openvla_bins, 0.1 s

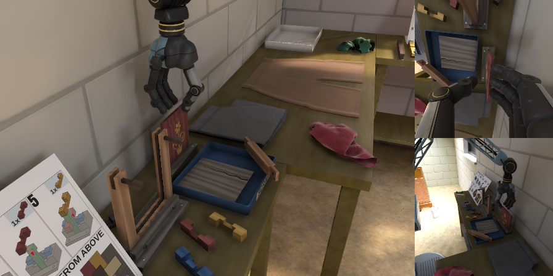R -79 -92 908, 1 85 52, -92 -19 33, 26, tips 0 -25 176, 30 24 178, 0 24 178, -30 24 178. Camera 603, -1 -85 -52

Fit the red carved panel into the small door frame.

125 127 130 128 128 128 46 128 128 128 128 128 128 128 128 128 128 128 128
